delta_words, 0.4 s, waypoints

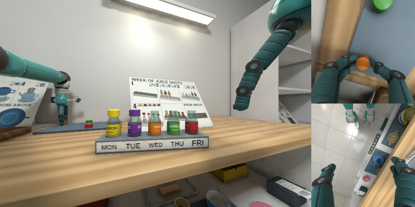R 188 -4 112, 0 100 0, -70 0 72, 126, tips 0 -75 146, 12 74 147, -12 74 147. L -500 98 556, 1 100 1, 60 0 -80, 25, tips 0 22 146, 12 -20 147, -12 -20 147. Base. Head 46 0. Camera 125, 0 0 100, 100 0 0

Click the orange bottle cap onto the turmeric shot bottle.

R right 0 L right 1 up 10 near 1 tipaway 0 close 15t500493498i500505498m500506498 B500500500
